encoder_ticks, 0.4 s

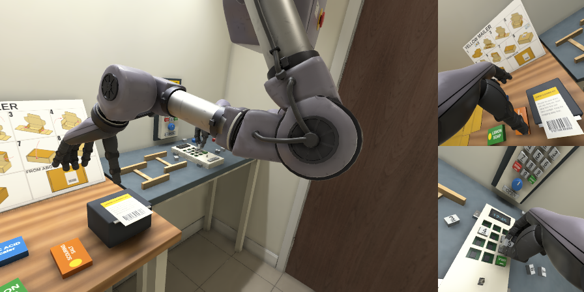R joints -20 7 103 -14 -51 34, 358 -347 67, -1 -1 -100, 91 -41 0, 14, tips 15 31 124, 22 59 126, 5 60 126, -12 42 58, -27 38 53. L joints -42 13 139 3 -60 12, 260 300 188, 0 0 -100, -100 0 0, 96, tips 15 12 123, 26 -105 124, 5 -106 125, -16 -106 122, -40 -102 103. Torso joints 698. Base. Camera -161 618 443, 38 -87 -32, -89 -43 13
1818,2123,3221,1888,1471,2431,14,15,31,124,22,59,126,5,60,126,-12,42,58,-27,38,53,1571,2200,3630,2080,1367,2181,96,15,12,123,26,-105,124,5,-106,125,-16,-106,122,-40,-102,103,698,0,0,2048

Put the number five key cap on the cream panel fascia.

1863,2115,3183,1994,1506,2244,0,16,41,122,21,53,124,5,56,123,-11,41,58,-27,39,52,1570,2203,3630,2082,1367,2183,96,15,12,123,26,-105,124,5,-106,125,-16,-106,122,-40,-102,103,698,0,0,2048
